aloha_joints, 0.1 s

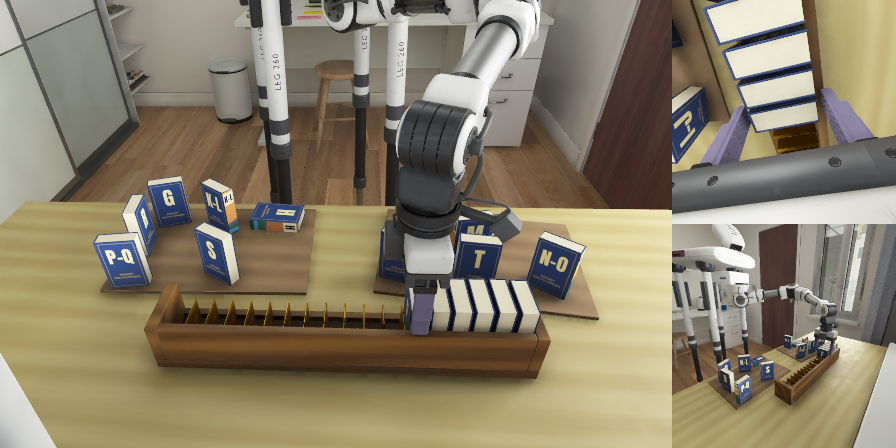R joints -26 102 108 76 74 77 -118, 840 -104 838, -1 0 -100, 95 -32 -1, 74. Torso joints 596. Base. Camera 1212 -307 1259, -78 21 -59, 27 96 -2
[-0.455, 1.772, 1.877, 1.326, 1.292, 1.338, -2.052, 0.67, 0.596, 0.000, 0.000, 0.000]

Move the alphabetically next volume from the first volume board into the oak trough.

[-0.455, 1.772, 1.877, 1.326, 1.292, 1.338, -2.052, 0.69, 0.596, 0.000, 0.000, 0.000]
